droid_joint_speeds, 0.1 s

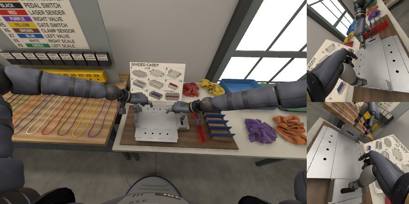R joints 105 42 -141 107 -16 3 100, 506 -119 855, 12 14 -98, 40 90 18, 58, tips 15 -3 124, 15 97 125, 6 43 74, -10 41 66, -22 39 59. L joints 107 41 -130 110 95 -12 -5, 508 69 915, 12 -14 -98, -38 91 -17, 53, tips 15 0 125, 15 -93 125, 6 -44 74, -10 -40 66, -21 -39 59. Torso joints 682. Base. Camera 129 1 1393, 68 2 -74, 3 -100 0

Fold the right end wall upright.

[-0.28, 0.59, 0.24, 0.19, -0.05, -0.31, -0.12, 0.39, 0.000, 0.000, 0.000, 0.000, 0.000, 0.000, 0.000, 0.000, 0.000, 0.000, 0.000, 0.000, 0.000, 0.000, 0.000, -0.44, -0.19, 0.71, -0.40, 0.82, -0.88, -1.19, 0.44, 0.000, 0.000, 0.000, 0.000, 0.000, 0.000, 0.000, 0.000, 0.000, 0.000, 0.000, 0.000, 0.000, 0.000, 0.000, 0.002, 0.000, 0.000, 0.00]
